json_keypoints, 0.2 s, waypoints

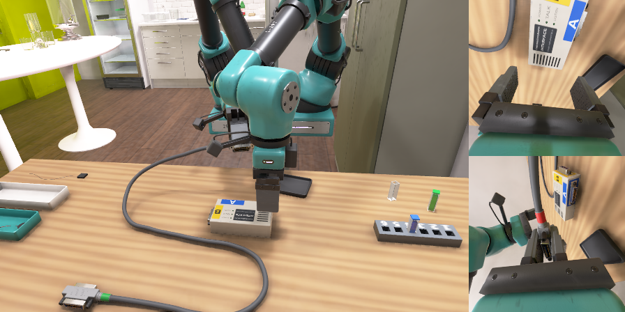R 622 -37 126, 91 20 -35, -35 -5 -94, 16. L 751 37 93, 1 0 -100, -100 1 -1, 94. Camera 1245 64 434, -86 -16 -48, -16 99 -5
{"right": {"points": [512.1, -60.7, 168.6, 628.2, -36.2, 143.3, 615.5, -38.0, 109.4]}, "left": {"points": [750.3, 37.0, 212.6, 694.1, 37.2, 92.2, 807.8, 35.8, 92.9]}}

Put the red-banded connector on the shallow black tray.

{"right": {"points": [511.8, -26.3, 169.3, 620.3, -9.7, 119.7, 610.5, -10.4, 102.2]}, "left": {"points": [745.4, 78.4, 246.6, 688.9, 78.6, 126.4, 802.6, 77.3, 126.7]}}
